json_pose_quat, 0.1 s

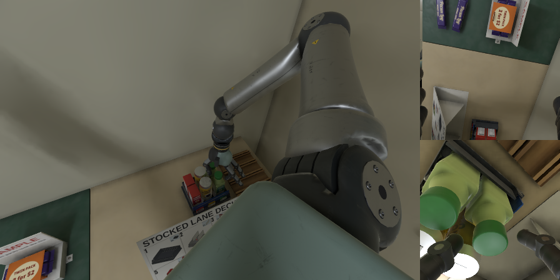R 359 -364 156, -10 16 -98, -90 -43 2, 55, tips 0 -37 145, 23 100 131, 0 36 147, -23 100 132. L 541 241 517, 0 0 -100, 97 -26 0, 126, tips 0 76 145, 23 -74 147, 0 -74 147, -23 -74 147. Base. Head -46 47. Camera 111 -58 800, 47 -48 -74, -72 -70 0
{"right": {"position": [0.359, -0.364, 0.156], "rotation": [0.042, -0.841, 0.532, 0.085], "gripper": 0.055, "thumb": [0.000, -0.037, 0.145], "index": [0.023, 0.100, 0.131], "middle": [0.000, 0.036, 0.147], "ring": [-0.023, 0.100, 0.132]}, "left": {"position": [0.541, 0.241, 0.517], "rotation": [0.000, 0.792, 0.610, -0.002], "gripper": 0.126, "thumb": [0.000, 0.076, 0.145], "index": [0.023, -0.074, 0.147], "middle": [0.000, -0.074, 0.147], "ring": [-0.023, -0.074, 0.147]}, "base": [0.000, 0.000, 0.000], "head": [-0.798, 0.827]}

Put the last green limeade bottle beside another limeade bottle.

{"right": {"position": [0.360, -0.364, 0.170], "gripper": 0.056, "index": [0.023, 0.103, 0.129], "middle": [0.000, 0.037, 0.147], "ring": [-0.023, 0.102, 0.130]}}
